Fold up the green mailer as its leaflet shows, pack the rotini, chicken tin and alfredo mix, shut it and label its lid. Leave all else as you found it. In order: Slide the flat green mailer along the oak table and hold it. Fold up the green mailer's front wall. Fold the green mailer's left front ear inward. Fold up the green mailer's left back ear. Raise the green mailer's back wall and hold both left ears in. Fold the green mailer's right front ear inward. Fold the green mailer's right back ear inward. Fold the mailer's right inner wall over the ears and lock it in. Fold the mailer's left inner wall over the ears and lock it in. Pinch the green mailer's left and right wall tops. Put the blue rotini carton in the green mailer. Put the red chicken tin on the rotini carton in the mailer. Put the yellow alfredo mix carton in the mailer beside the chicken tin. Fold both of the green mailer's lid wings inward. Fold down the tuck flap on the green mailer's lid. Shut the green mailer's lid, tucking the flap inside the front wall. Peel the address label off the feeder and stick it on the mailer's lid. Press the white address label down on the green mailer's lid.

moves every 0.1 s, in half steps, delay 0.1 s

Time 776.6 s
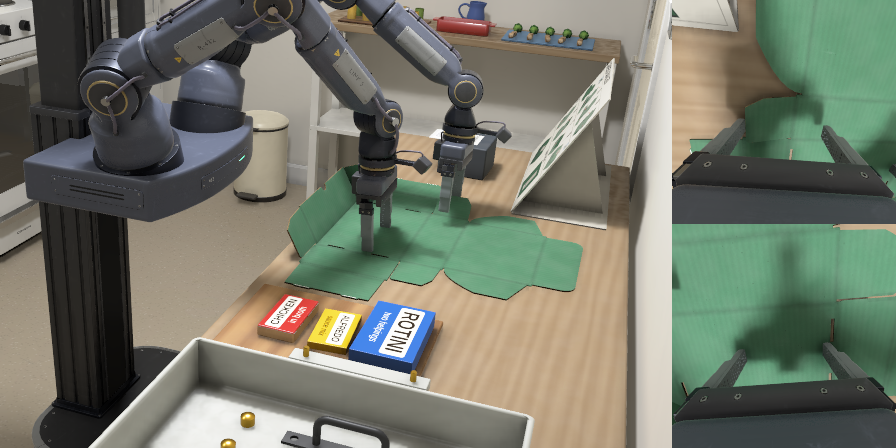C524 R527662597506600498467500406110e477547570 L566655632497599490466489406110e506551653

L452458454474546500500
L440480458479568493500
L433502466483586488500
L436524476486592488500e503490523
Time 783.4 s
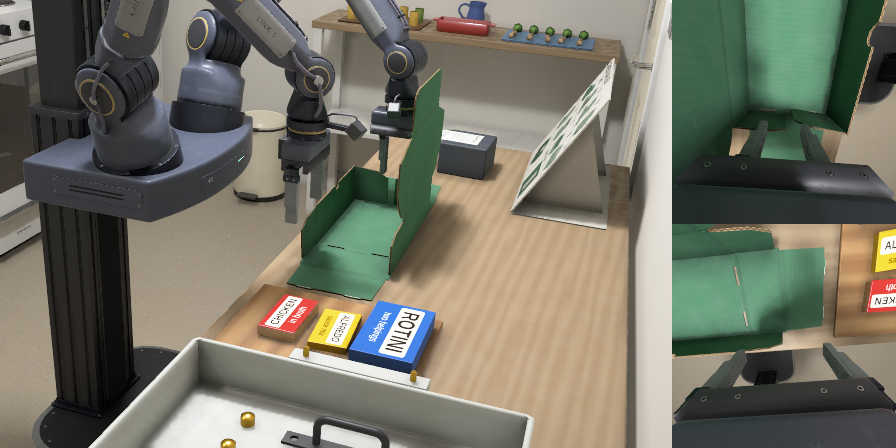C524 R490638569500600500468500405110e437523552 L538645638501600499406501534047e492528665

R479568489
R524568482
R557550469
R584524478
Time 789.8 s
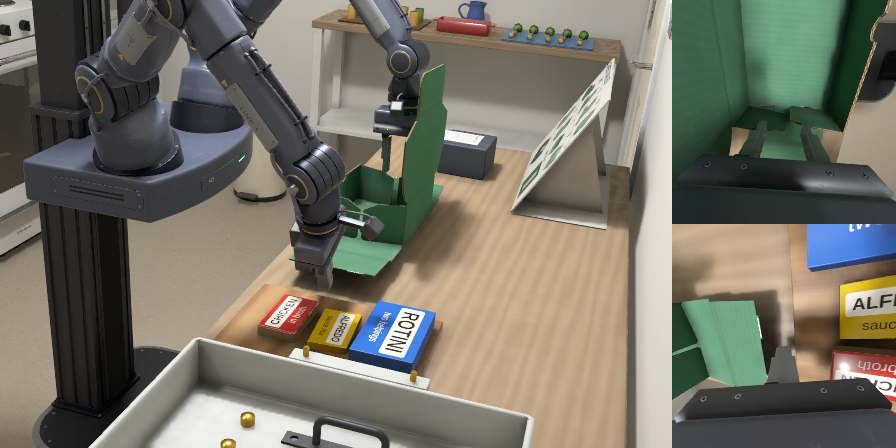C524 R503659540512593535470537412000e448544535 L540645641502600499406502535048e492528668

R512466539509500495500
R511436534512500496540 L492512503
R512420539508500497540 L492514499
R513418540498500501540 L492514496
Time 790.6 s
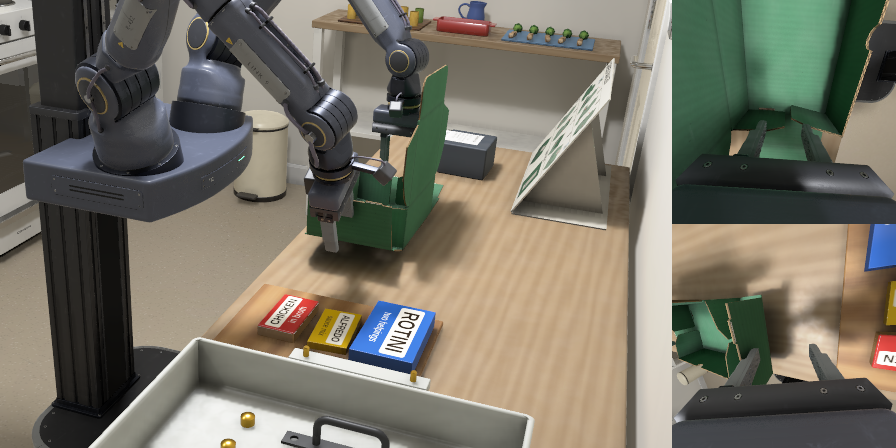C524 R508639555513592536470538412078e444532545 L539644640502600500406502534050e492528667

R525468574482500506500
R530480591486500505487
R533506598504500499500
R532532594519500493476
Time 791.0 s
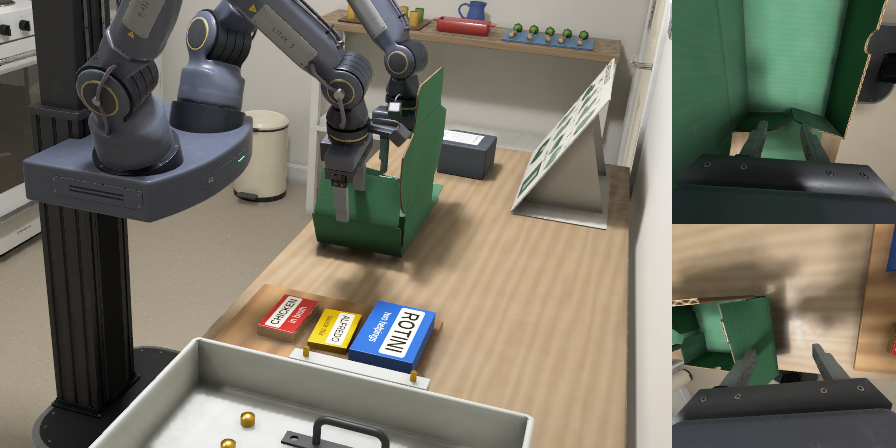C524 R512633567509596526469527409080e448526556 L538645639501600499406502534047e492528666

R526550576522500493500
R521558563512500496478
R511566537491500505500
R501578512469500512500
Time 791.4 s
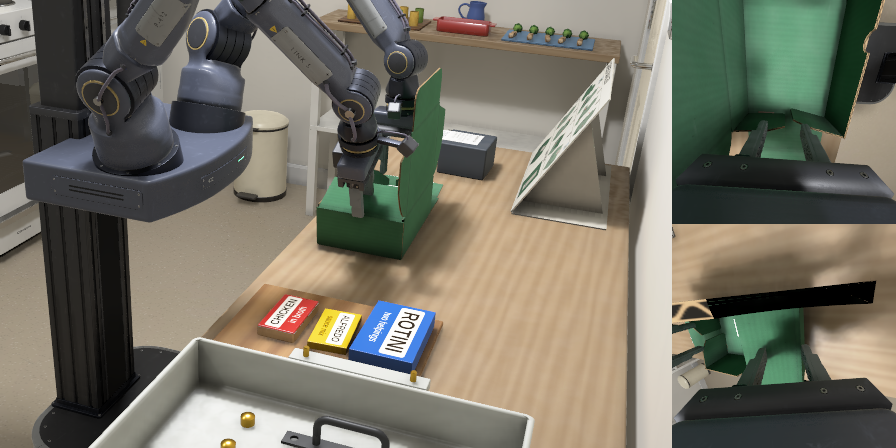C524 R519641587512592536470538413044e456532556 L538645638501600499406502534047e492528666

R495594494447498520500
R503502498506500498500 L503502500501500502500
R504502499506500498500 L502502499
R504502502505500496497
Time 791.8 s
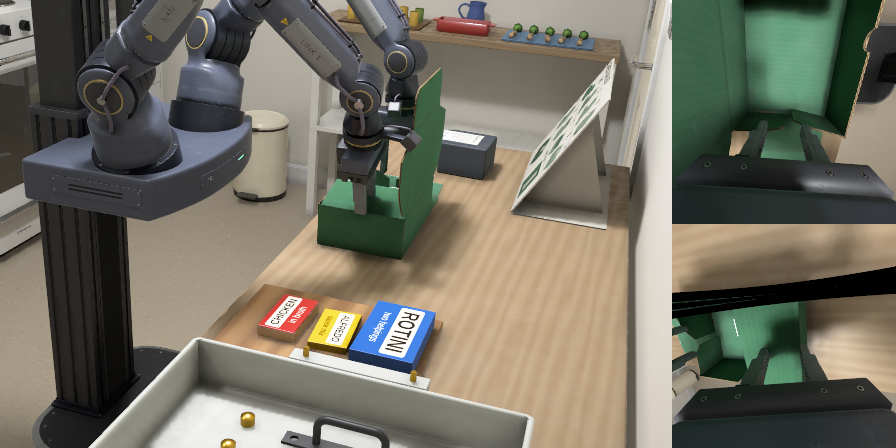C524 R520641588510595528469530410045e459530562 L538644639501600499406502534048e492528666

R498502501502500499500 L498504501500500500500
hold
R498502501500500500514
hold
hold
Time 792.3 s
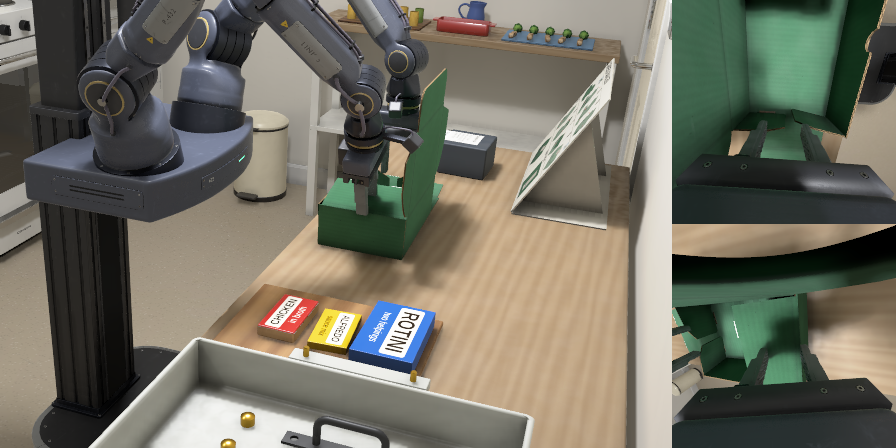C524 R520641588510595530469532410046e459531561 L539644638502600499406502534048e492528666

hold
hold
hold
R498508504505500496495
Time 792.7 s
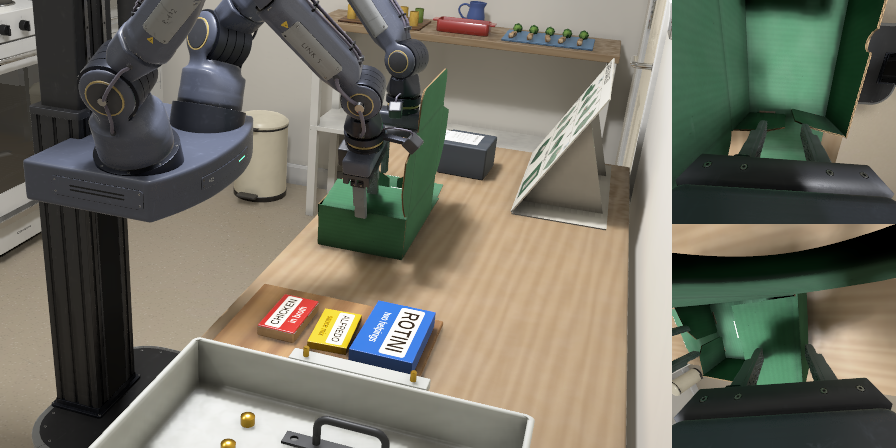C524 R520641588510595530469532411059e459531561 L539644638502600499406502534048e492528666

R499524508514498495500
R498542507504496499485
R496554501481498507500
R496554498454500515500
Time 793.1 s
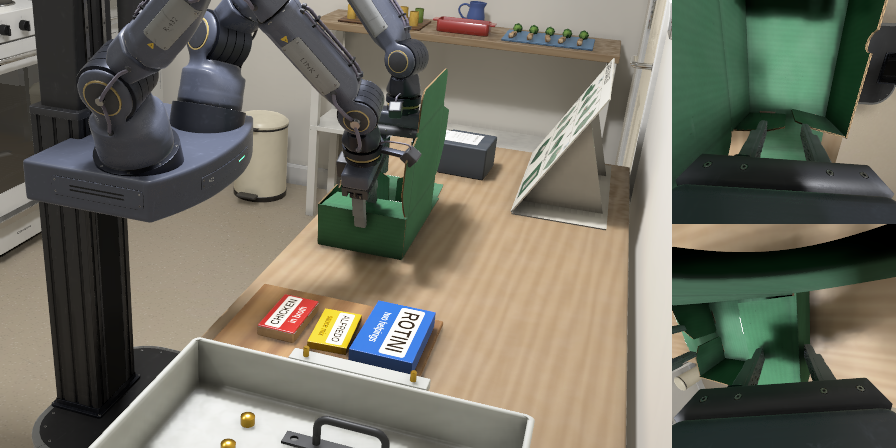C524 R520647588511594533470535411049e461534558 L539644638502600499406502534048e492528666

R496548498437500521500
R496530488437500521490
R494514482448500518475
R495506484463500511500
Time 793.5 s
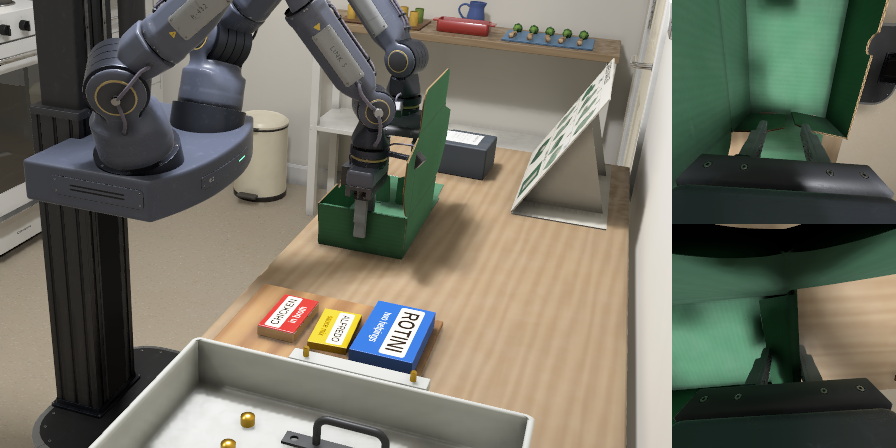C524 R519655587497600493468493405030e471535584 L539644638502600499406503534048e491528666

R495502486476500506500
R495504486484500505490
R494504489488500504490
R495506491492500503490
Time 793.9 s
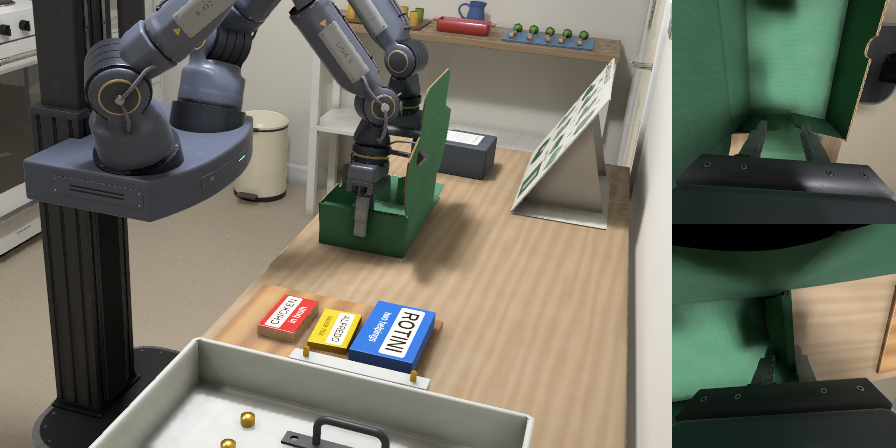C524 R519655585495599484469483406025e473535592 L539644638502600499406503534048e492528666

R495506491500500500490
R497506492506500498490
R496506495512500496490
R498506497514500495492
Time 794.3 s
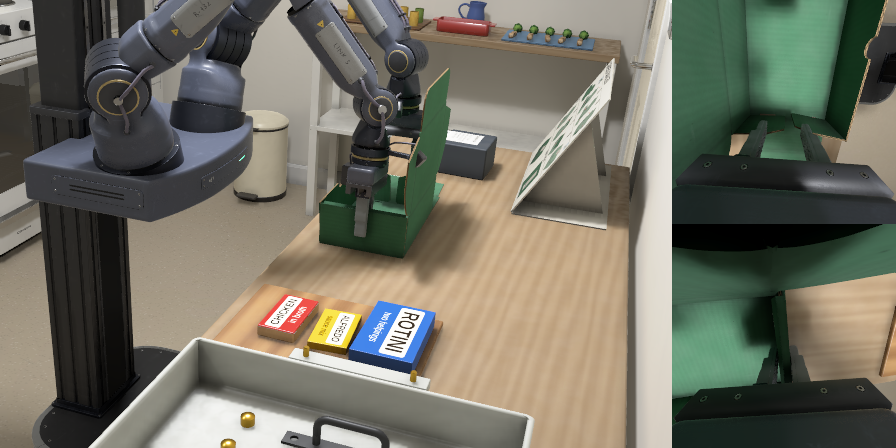C524 R519655585497599489469489406014e472535589 L539644638502600499406502534048e492528666

R498504497515500496500
R495502494512500496496
R494502492512500496500
R495506494
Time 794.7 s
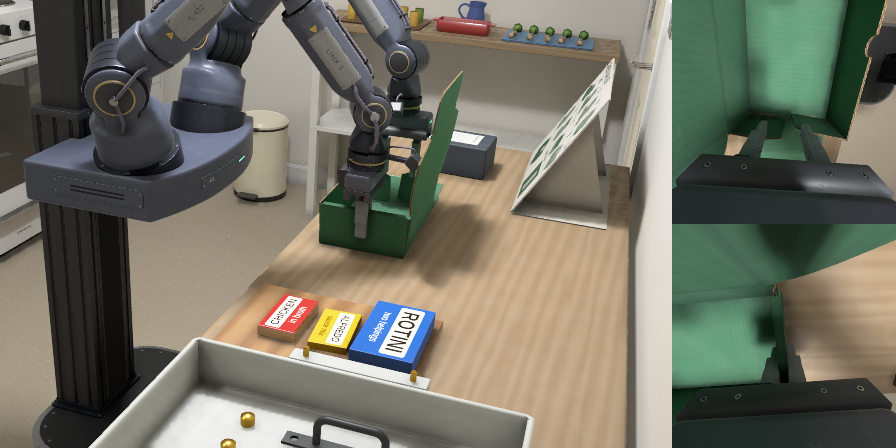C524 R519655585501600501469501405009e471534580 L539644638501600499406502534048e492528666

R496510495504502499497
R498516497502502499500
R498522497500502500500
R498530497498500501500
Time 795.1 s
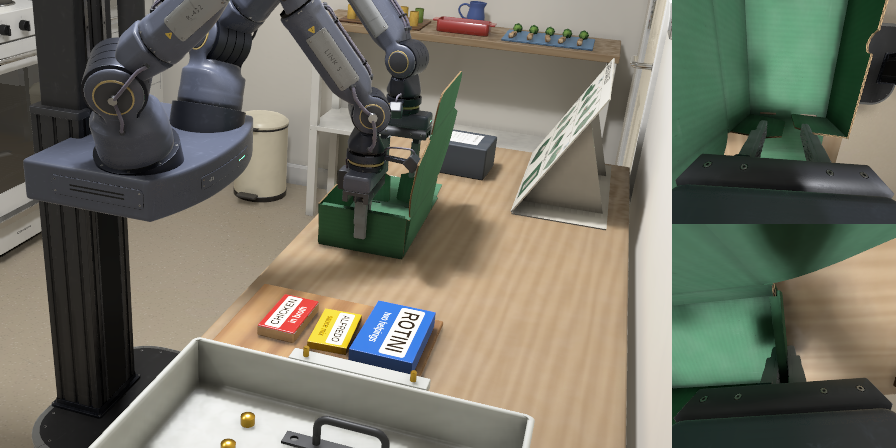C524 R519655584501600501469501405009e470534579 L539644639502600499406502534048e492528666

R499536498
R496530498500502500504
R496520498
R494510499
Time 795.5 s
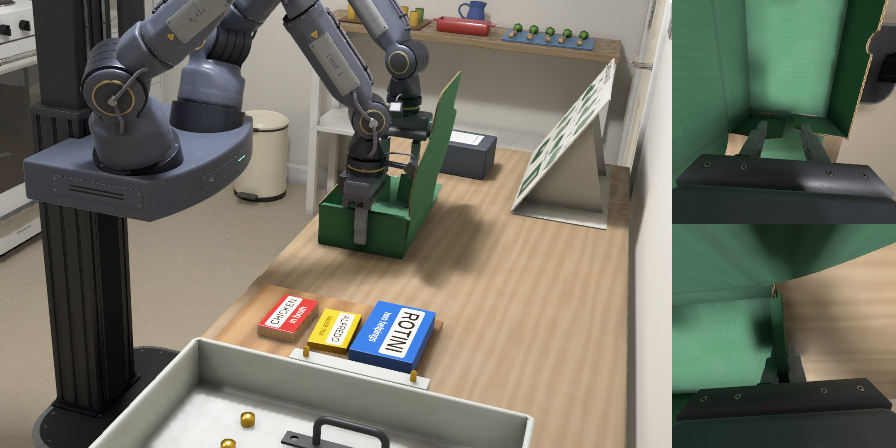C524 R519658584501600500469500405009e472536580 L539645638501600499406502534048e492528666

hold
hold
hold
hold
L497476502
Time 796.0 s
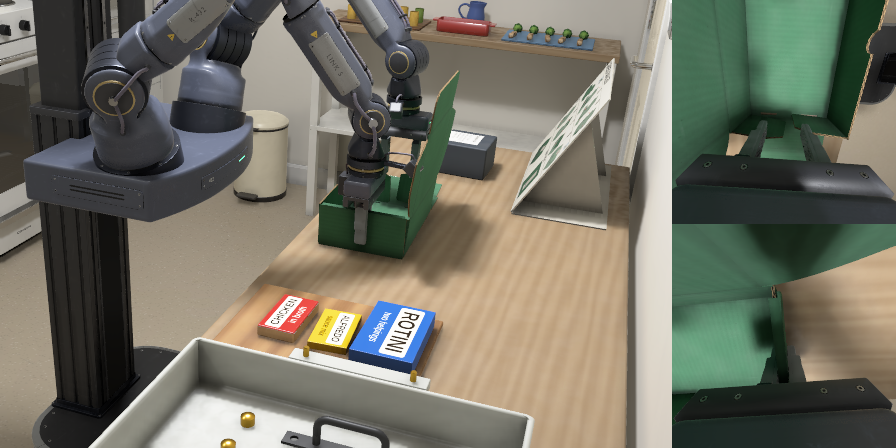C524 R519658584501600500469500405009e472536580 L539645638502600499406502534048e492528666

L495454504500498500490
L500454510497488500500
L504470525496474501480
L510482553491446502500
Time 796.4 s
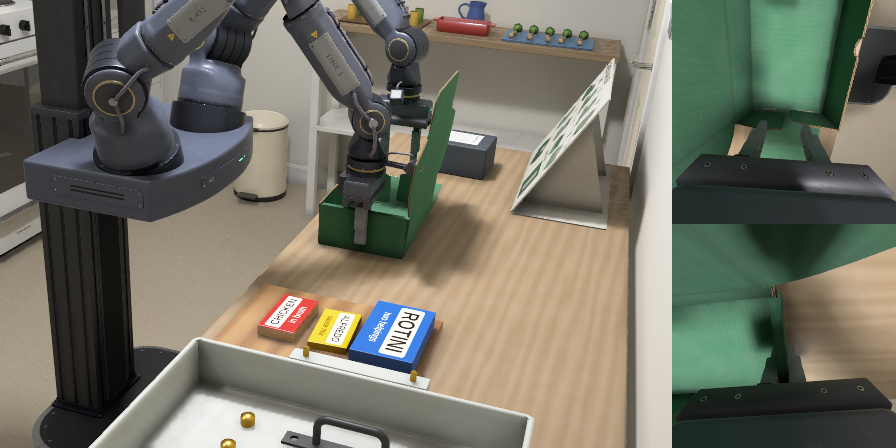C524 R519658584501600500469500405009e472536580 L538638639502600498405502531048e489525669

L514486577486418505468
L520492591486406508500
L524496590487406510485e506496534
R495510496507502499500 L523500586491408515500
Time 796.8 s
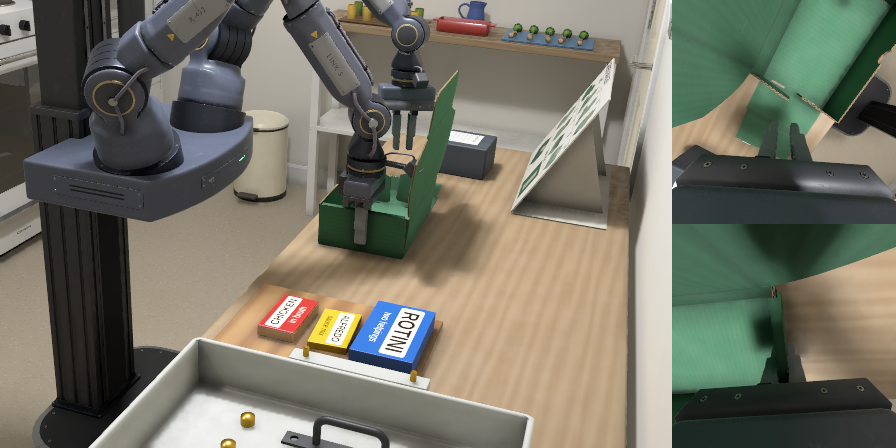C524 R519658584501600500469500405009e472536580 L542635654501600491402499480016e488522678

R492510493513502497500 L525504584492404519495
R491510489516502498500 L526510579493406523500
R490510487515500496500 L526514576494412525500
R491510485513500497500 L521520567492434522500
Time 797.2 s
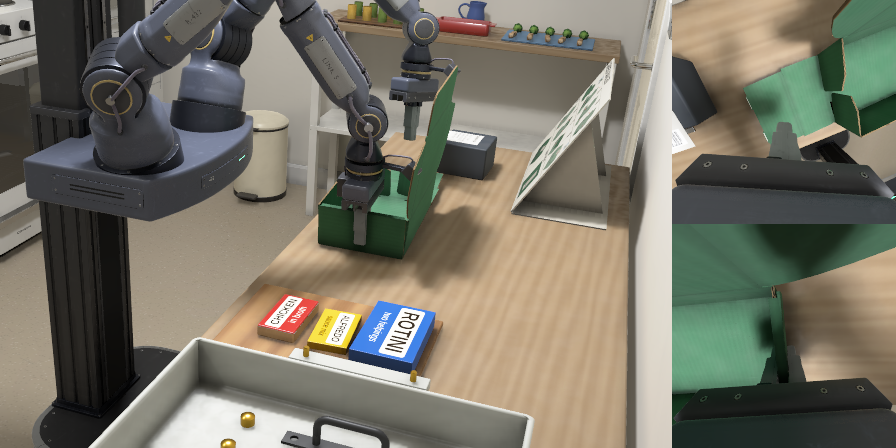C524 R519658584503600507469508405009e471536574 L547636671497599483438485423000e492524683

R492510486513502497500 L516526553491462515500
L512542541489482509500
L506552528491494505500
L502538516494500502500e530530510
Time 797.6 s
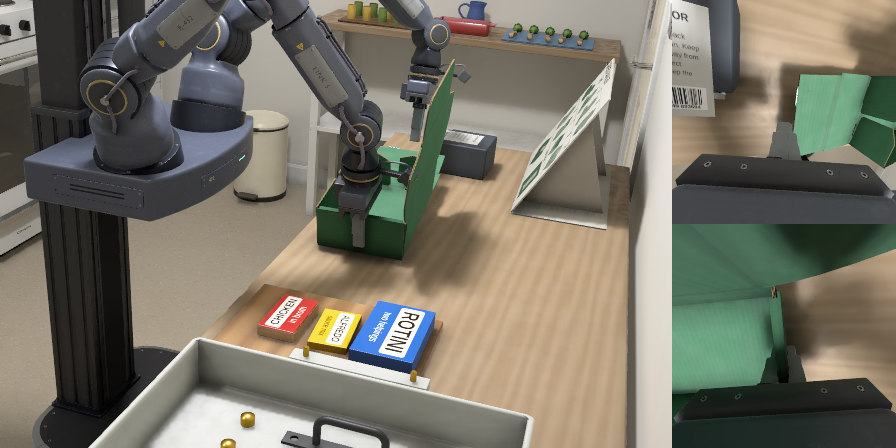C524 R518658582506598517469518407009e468537566 L551642684492596475470473408000e500531688

L501512504
L499500498
hold
hold
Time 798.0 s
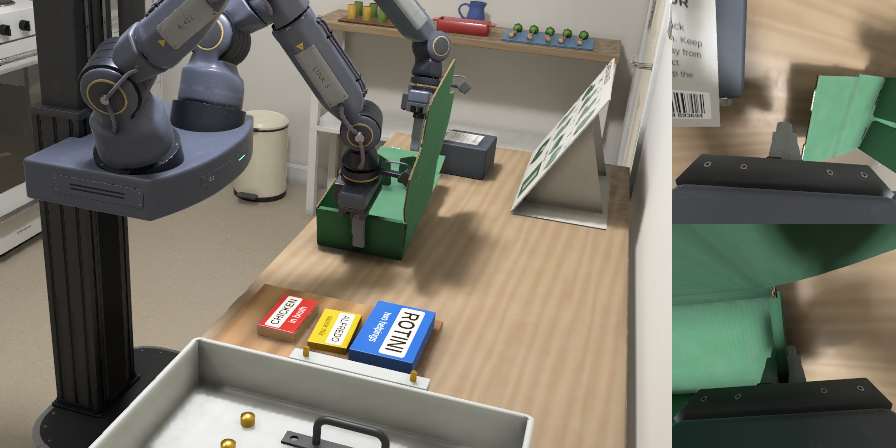C524 R518658582506598516469517407009e468537566 L552647686491596472471470409000e504535690

hold
L498496497
hold
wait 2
L498514491494502502500
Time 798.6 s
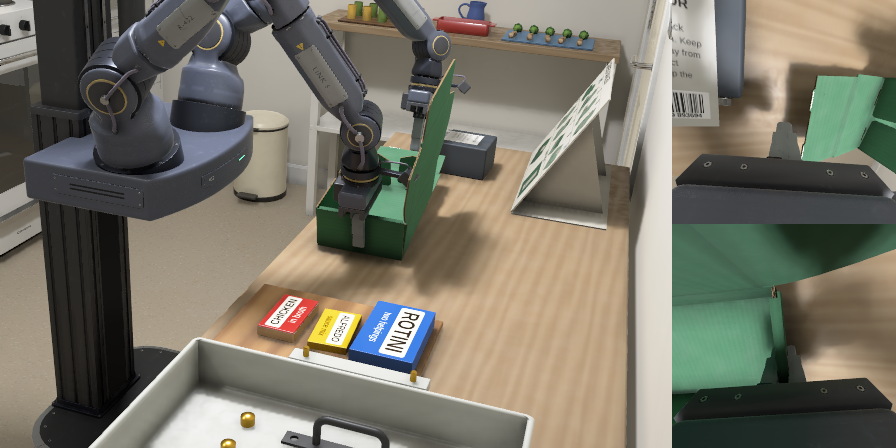C524 R518658582506598516469517407009e468537566 L552647686491596472470471409000e504535689

L498530484490502503500
L495532481490502503500
L493522478490500503500
L488510469490500503500
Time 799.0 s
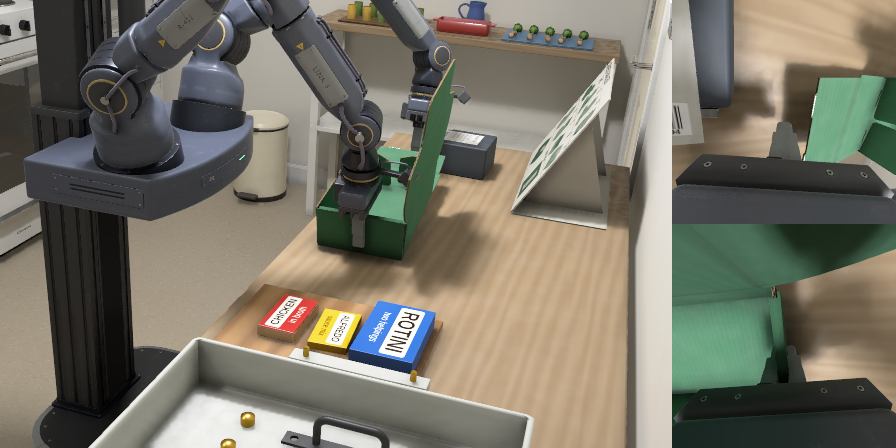C524 R518658582506598516469517407009e468537566 L551653683488593466470464412000e507538691

L486498463490500503527
R495510496497500502500 L484474457490500503500
R495510496492500503500 L484452459490500503540
R495510504489500506500 L483444458494500502540
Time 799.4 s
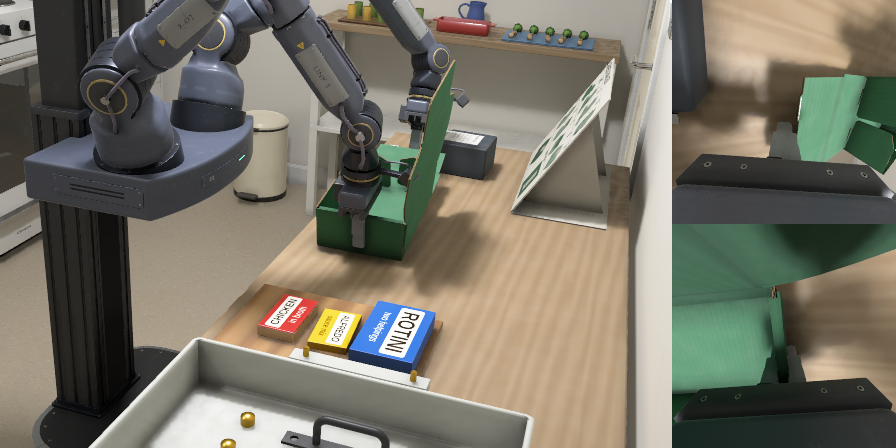C524 R518658582506599514469515406009e468537566 L549650676487590459471457414000e507538692

R498510507489500506500 L485450464500500500540
R499510508489500506500 L486456465509502498540
R499508511491500505500 L486460465516502495540
R499508511492500503500 L484464459519500493540
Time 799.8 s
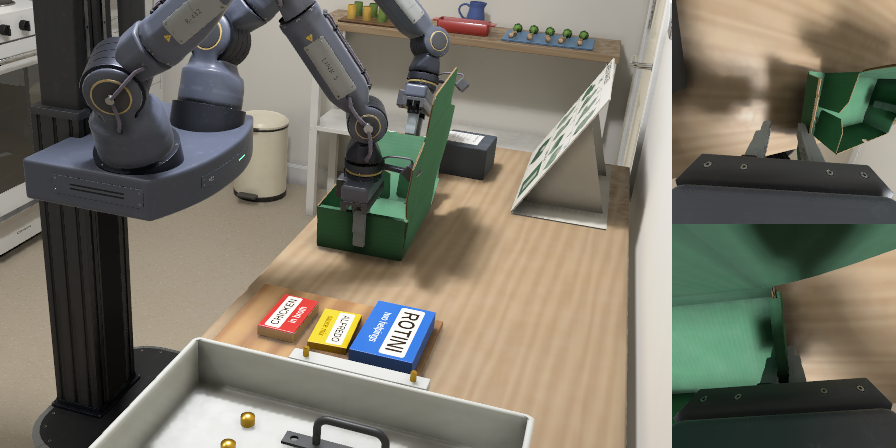C524 R518658582502600505468506405009e471536575 L547641669486591460471458414038e501531690

R500508510495500504500 L479464450519500493500e457468447
R498508507498500501500 L473470430518500494500e457474437
L467478409512500496490e461480437
L465506403497500502500e488500459
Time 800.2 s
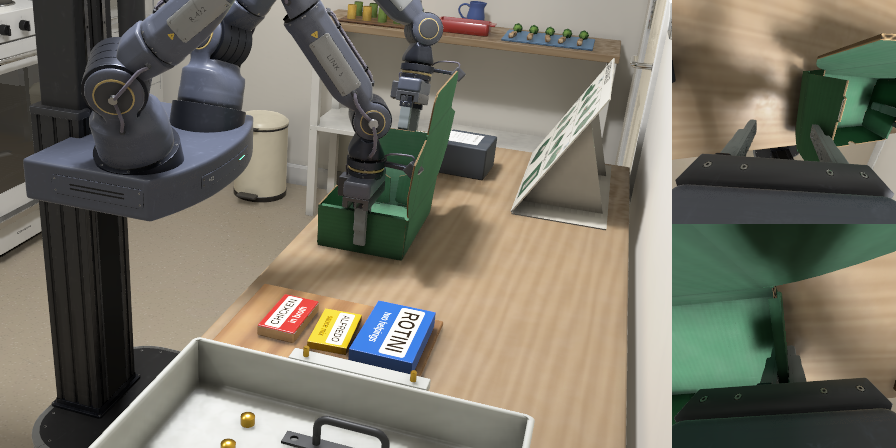C524 R518658583500600499469500405009e472536580 L542634656491596474469472409078e491524679

L465534406482500506478
L473552425481500507500
L476558440486500505476
L484568467508500497500
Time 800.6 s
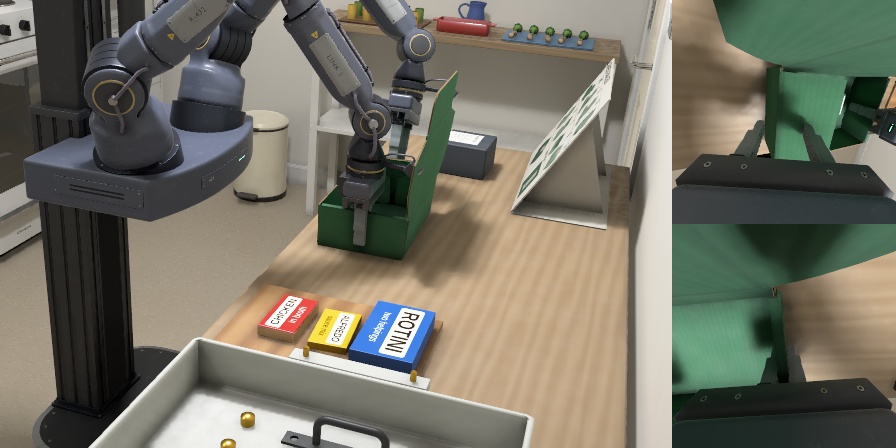C524 R518658583500600499469500405009e472536580 L537639640489593466471464412056e492526673

L493570491531500488500
L496564501555502483500
L501548507567502479474e432546330
L505528516560502479500
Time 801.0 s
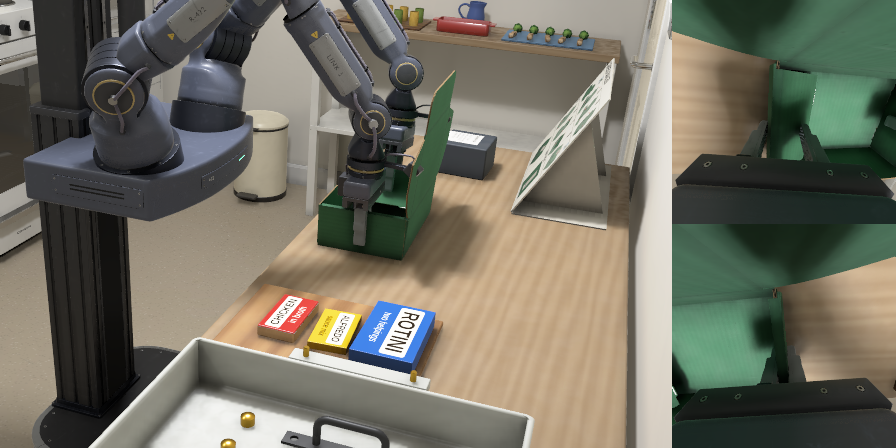C524 R518658583500600499469499405009e472536580 L535653637497600491469491405040e492532657

L504516512543502484500
L503510508527502492500
L502508509519502493490
L502508509514502495490
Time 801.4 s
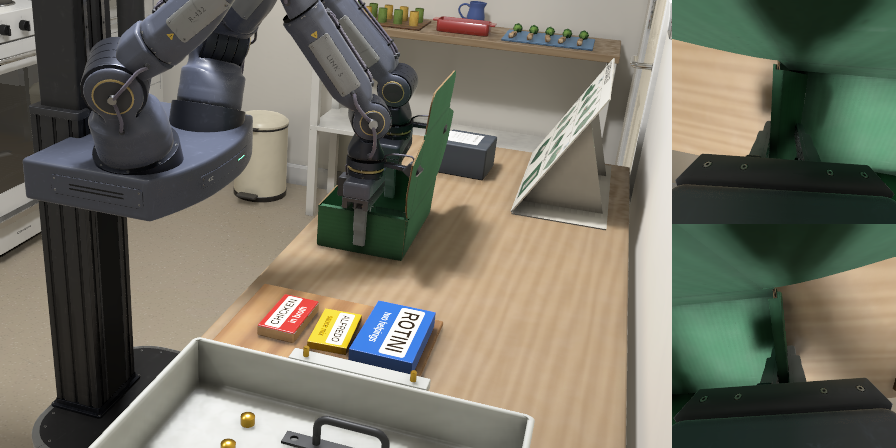C524 R518658583500600499468499405009e472536580 L536654639505599515469516406031e481539636

L502508509510500497490
L502508509504500499490
L502508509500502500490
L501508507494502502490
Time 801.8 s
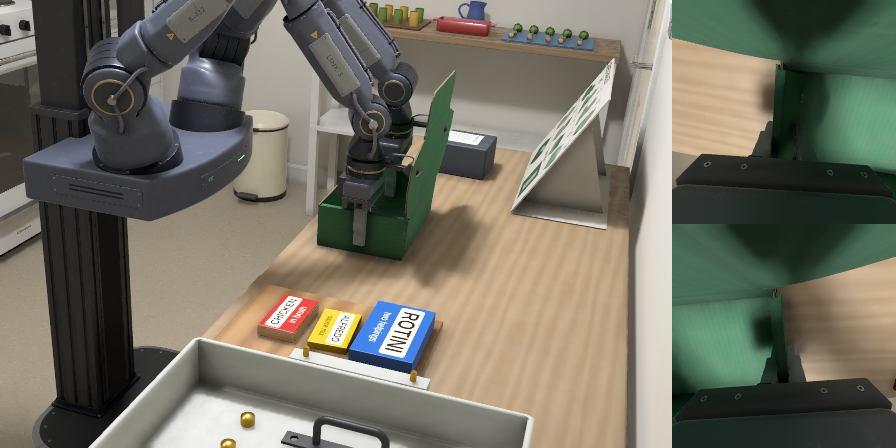C524 R518658583500600499468499405009e472536580 L536654639504599513469514406026e482538637

L502508506490500503490
L501510504488500504490
L501508504488500504491
L499510506488500504493
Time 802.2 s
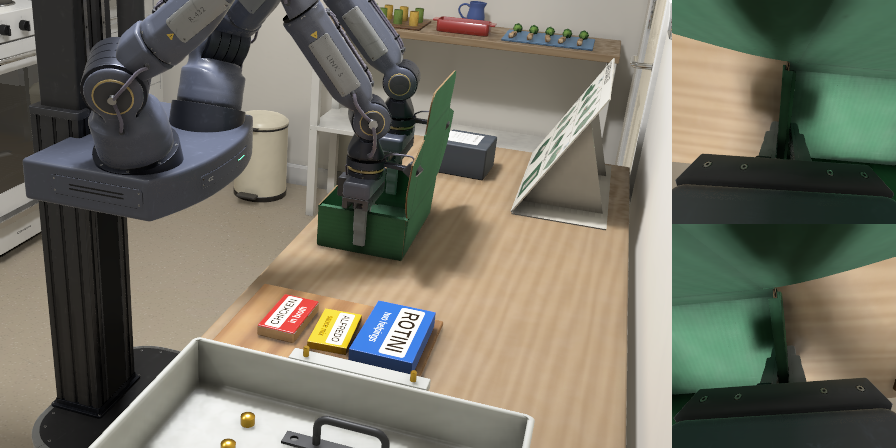C524 R518658583500600499468499405009e472536580 L537654639501600503468503405015e486535645

L499510506491502505500
L500514503496502501497
L501518504500500500500
L501524504503500500497
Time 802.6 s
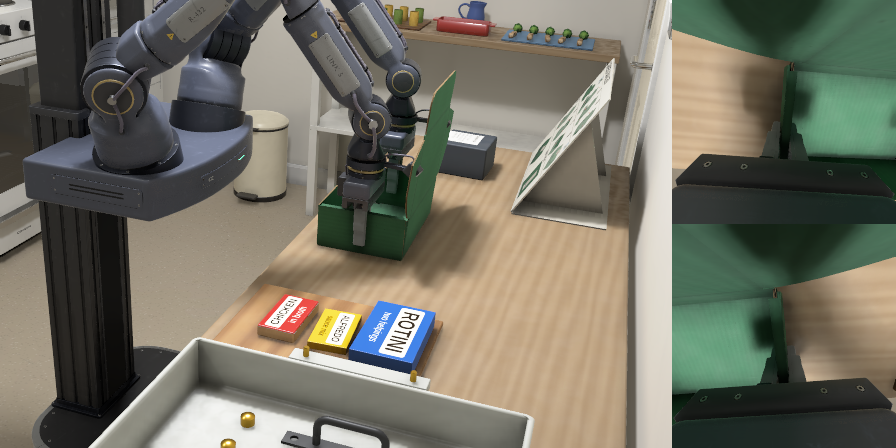C524 R518658583500600499468500405009e472536580 L537654640499600497468497405010e490534650

L501532504503500500497
L498536504502502499500
L498534504500502500500
L498524504
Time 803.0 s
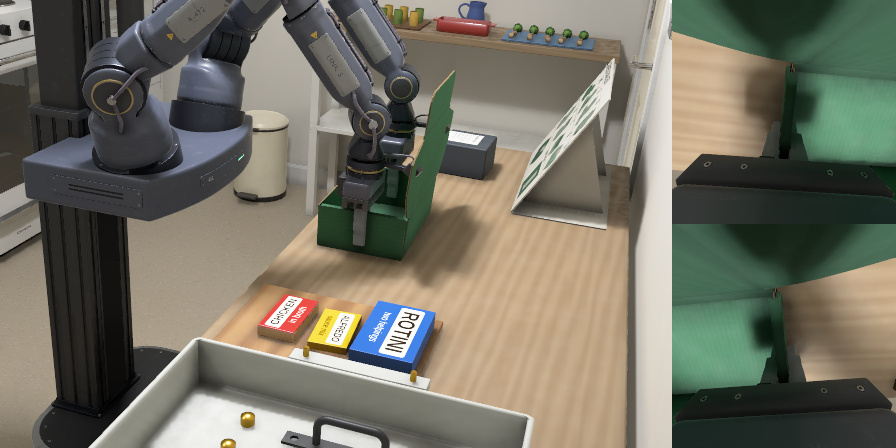C524 R518658583500600499468499405009e472536580 L537657640501600499469500405010e490536647

L498514504
L498512504500502503497
hold
hold
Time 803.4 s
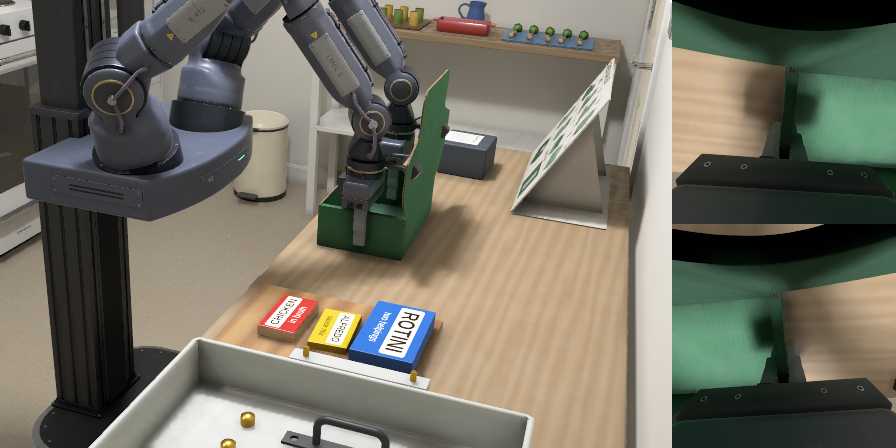C524 R518658583500600499468499405009e472536580 L537658640500600500468500405009e490537647

R499506506502500499513 L498512504501500502513
hold
hold
L498508504
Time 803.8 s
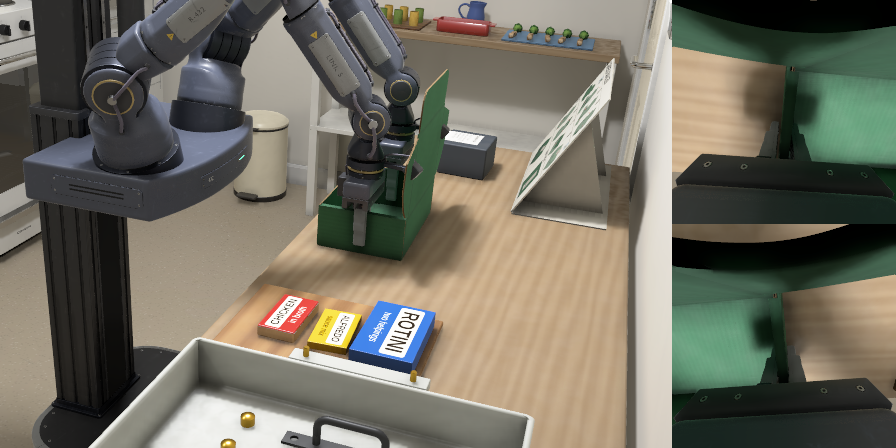C524 R518658583500600499468500405010e472536580 L537659640500600500469500405021e490537647

hold
hold
R498494501 L498494501
R498478501 L500478500
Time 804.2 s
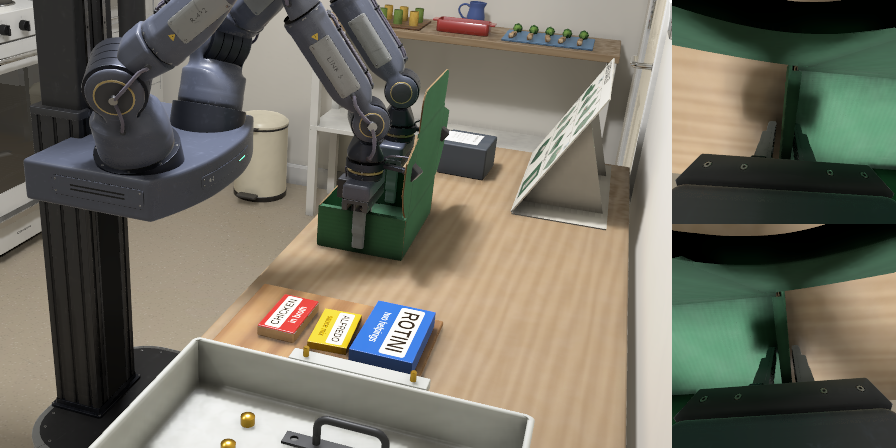C524 R518659583500600500469500405022e473536580 L537659640500600500468500405022e491537647

R497458500 L500458497
R496434498 L499434498e468468507
R497424500500502500494 L499424498500502500494
R498434501 L499432498
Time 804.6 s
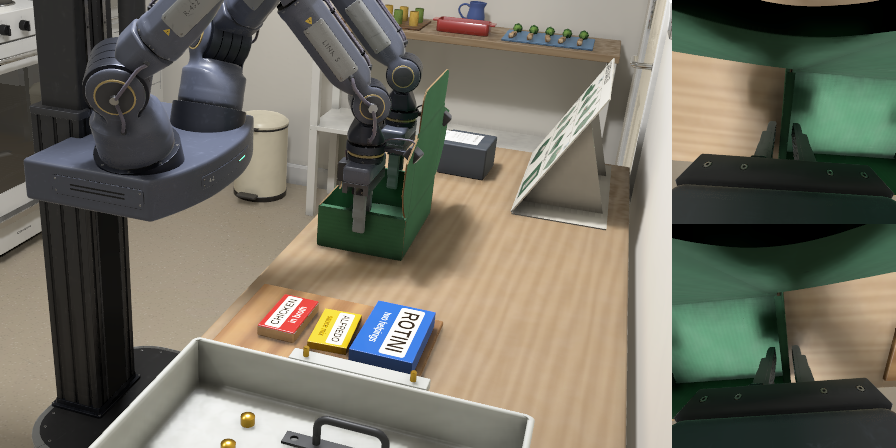C524 R518649583501600500468500405022e468531579 L537649640500600500468500405022e486533648

R500454503 L497454500
R500478500 L498478501
R500492500 L500492500
hold
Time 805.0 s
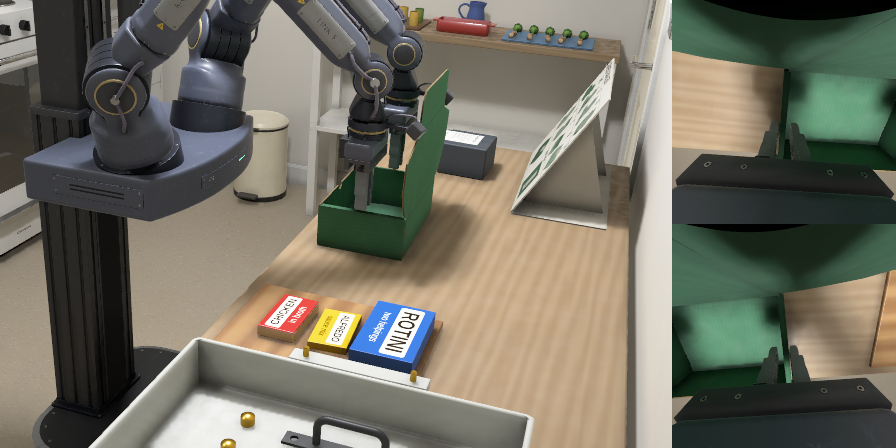C524 R518641583501600500468500405016e462526579 L537640640500600500468500405016e481528651

R498500501500500500484 L498500501500500500484
hold
hold
hold
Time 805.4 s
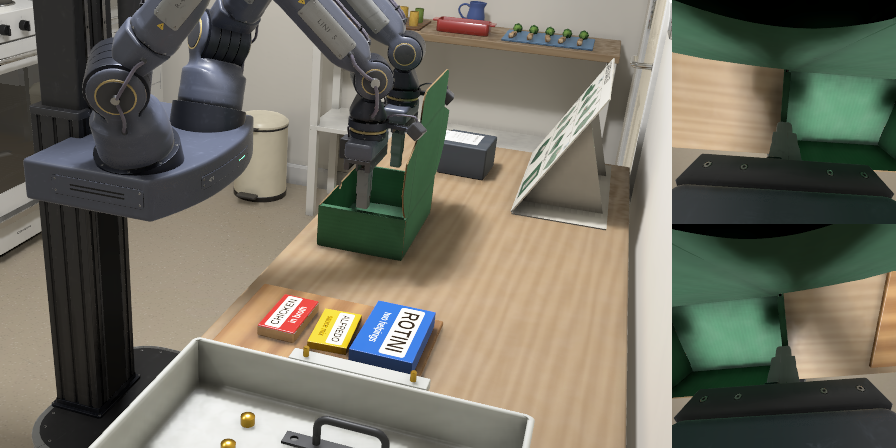C524 R518641583500600500468500405000e462526579 L537641640500600500468500405000e481528651

hold
R498506501 L498508501
R498516501 L498516501
R498522501 L498520501
R498522501 L499520498
R498526501 L499526498
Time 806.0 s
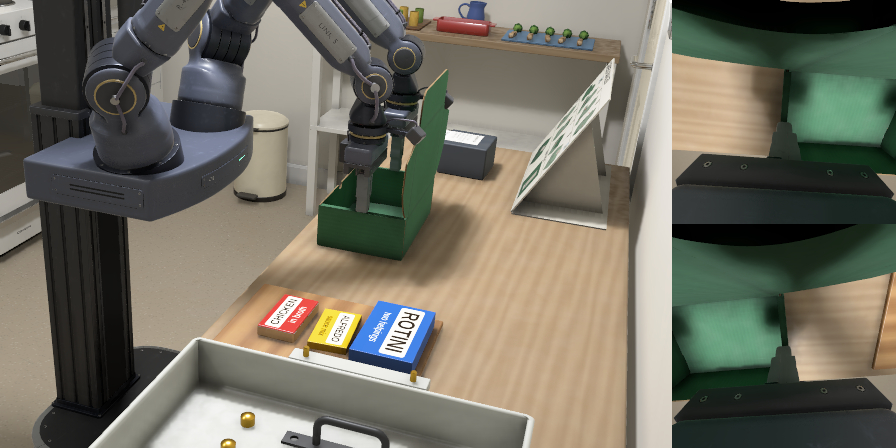C524 R518643583501600500468500405000e464527579 L537643640500600500468500405000e483529650

R497532500 L498532501
R497532500 L498532501
R497532500 L498532501
hold
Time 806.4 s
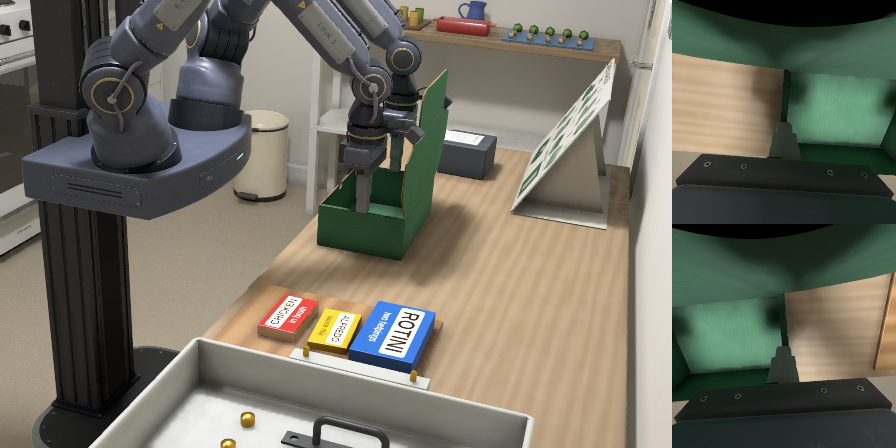C524 R518643584501600500468501405000e464528579 L537643639501600500468500405000e483529650

hold
R494496495501500502510 L498490501
R486466485501498502536 L501450507500502500512
R475452464500494500500 L506434531496518495500
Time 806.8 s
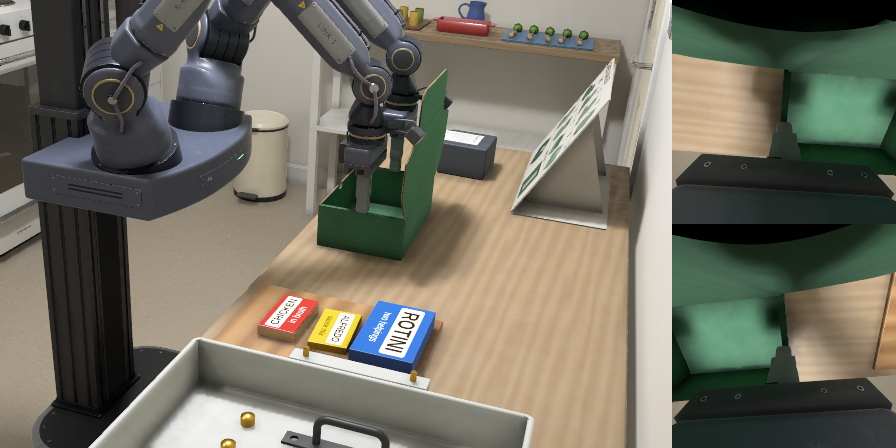C524 R518643583500600500468500405000e463528579 L537642639500600500468500405000e482529650

R463454445499488498540 L508442559492536493526e493458566
R464472440500476500540 L516458579492546493500
R473482442500464500540 L521460583492550493523
R478490449500454500540 L520462581492550493500
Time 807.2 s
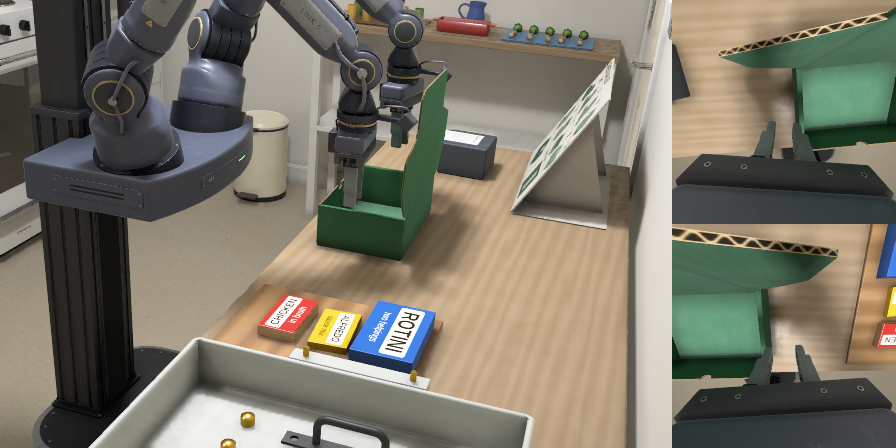C524 R512634573501600500477501403039e454523572 L539631650503600496448498415026e479521663

R478490449500446500540 L518462582493550491511
R478492449498442501533 L516466576494546492500
R478494446497440500500 L513468566495542494500
R480496442499440498500 L508482539496524495500
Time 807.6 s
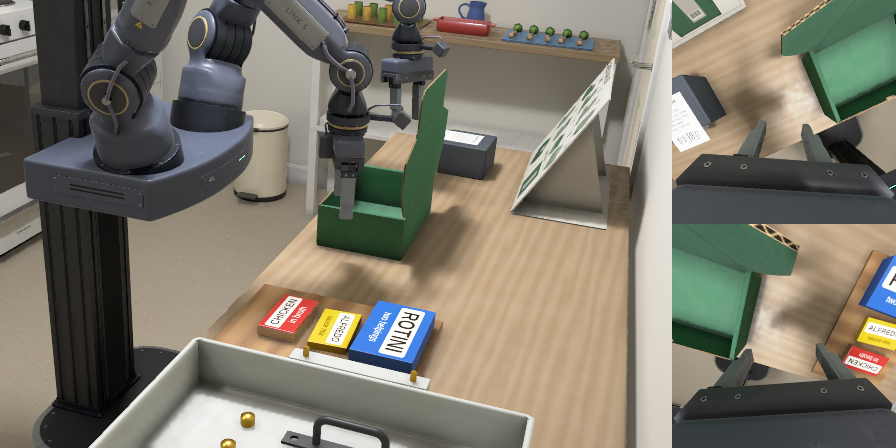C524 R508633562500600501514501401097e449522564 L544623666506599489421498438050e479516682

R486500433500440500500
R518500413500434500500 L497500500500502500500
R558500395500428500500
R585502384500426500500 L500500500
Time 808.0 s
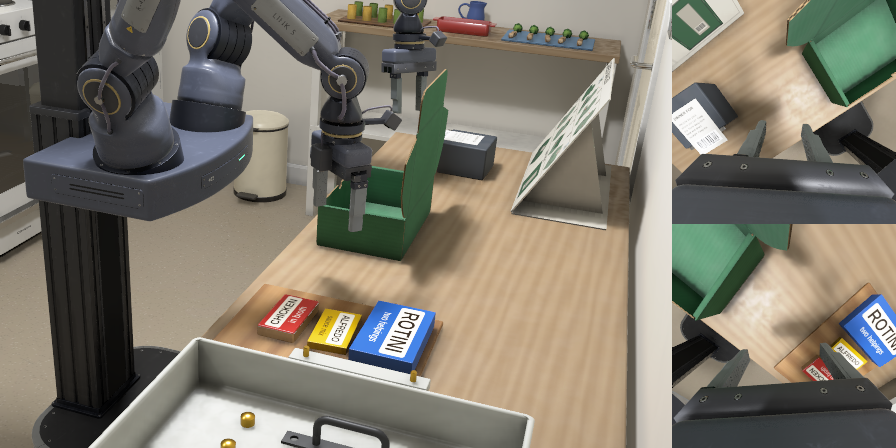C524 R507632547500600500556500417101e446525556 L544621671507599487415499447050e479515688

R598502379499426498500
R587504380499438498500
R567506377499450498500
R528530385499468498500
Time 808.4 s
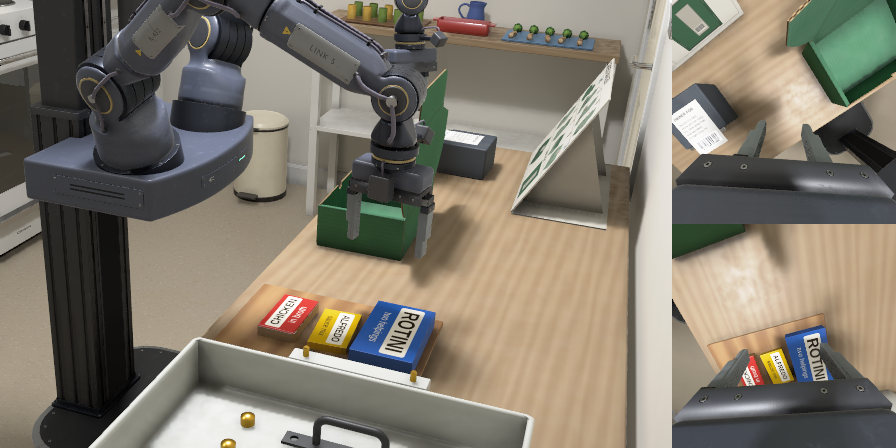C524 R526633522500600501589500455101e458542544 L545621671507599487415499448050e479515688

R492558395
R480552435
R489524473
hold
